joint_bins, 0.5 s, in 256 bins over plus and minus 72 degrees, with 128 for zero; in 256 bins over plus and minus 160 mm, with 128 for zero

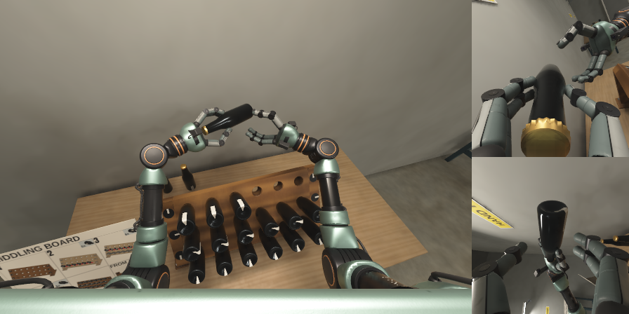R joints 14 6 97 94 -64 109, 582 -56 469, 41 90 13, 6 11 -99, 73, tips 0 -46 145, 12 44 147, -12 45 147. L joints 8 -4 114 64 -59 -3, 577 44 477, 63 -78 -1, -60 -48 -64, 42, tips 0 29 145, 12 -30 146, -12 -29 146. Torso joints 867. Base. Head 0 52. Camera 129 5 862, 62 0 -78, 0 -100 0

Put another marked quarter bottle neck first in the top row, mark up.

128 127 128 127 128 128 149 128 128 128 128 128 128 128 128 128 128 129 128 129 128 128 54 128 128 128 128 128 128 128 128 128 128 128 128 128 128 128
